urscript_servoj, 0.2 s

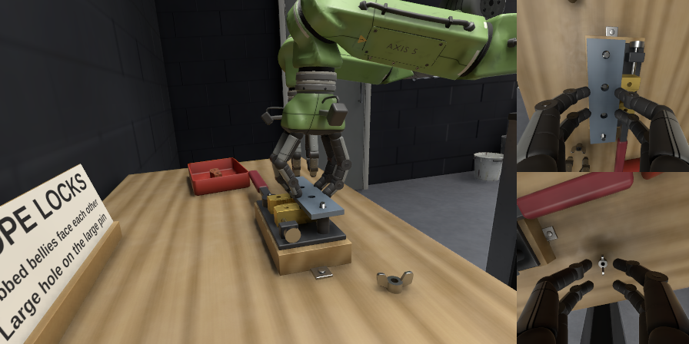R joints -4 -22 63 59 136 125 -115, 465 -171 922, 0 0 -100, -26 -96 0, 29, tips 18 -23 147, 18 23 147, -18 23 147, -18 -23 146. L joints -23 6 33 67 133 127 -25, 529 19 945, 10 -1 -99, 99 -3 10, 34, tips 19 24 144, 18 -26 146, -18 -26 146, -18 27 145. Torso joints 826. Base. Camera 690 439 1100, -18 -95 -27, -98 21 -7
servoj([-0.0686, -0.3781, 1.1048, 1.0270, 2.3795, 2.1811, -1.9988]) # right
rq_move(196) # right
set_thumb([0.018, -0.023, 0.147]) # right
set_index([0.018, 0.023, 0.147]) # right
set_middle([-0.018, 0.023, 0.147]) # right
set_ring([-0.018, -0.023, 0.146]) # right
servoj([-0.3962, 0.1134, 0.5841, 1.1768, 2.3185, 2.2210, -0.4336]) # left
rq_move(187) # left
set_thumb([0.019, 0.024, 0.144]) # left
set_index([0.018, -0.026, 0.146]) # left
set_middle([-0.018, -0.026, 0.146]) # left
set_ring([-0.018, 0.027, 0.145]) # left
set_torso([0.826])
set_base([0.000, 0.000, 0.0000])

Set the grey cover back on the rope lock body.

servoj([-0.0684, -0.3772, 1.1041, 1.0262, 2.3798, 2.1807, -1.9987]) # right
rq_move(195) # right
set_ring([-0.018, -0.023, 0.147]) # right
servoj([-0.3967, 0.1156, 0.5728, 1.1767, 2.3291, 2.2036, -0.4226]) # left
rq_move(218) # left
set_thumb([0.019, -0.007, 0.128]) # left
set_index([0.018, 0.019, 0.124]) # left
set_middle([-0.018, 0.019, 0.123]) # left
set_ring([-0.018, -0.022, 0.112]) # left
